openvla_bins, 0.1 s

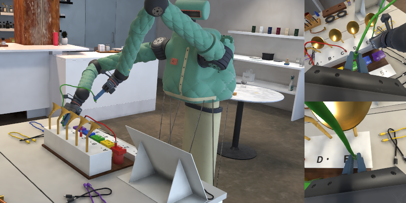R -524 126 1964, -45 83 -32, -79 -21 58, 12. L -324 -20 1908, -69 69 -22, -22 9 97, 12. Base. Camera 780, 6 -97 -25

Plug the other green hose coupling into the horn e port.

128 130 128 128 128 128 0 128 128 128 128 128 128 0 128 128 128
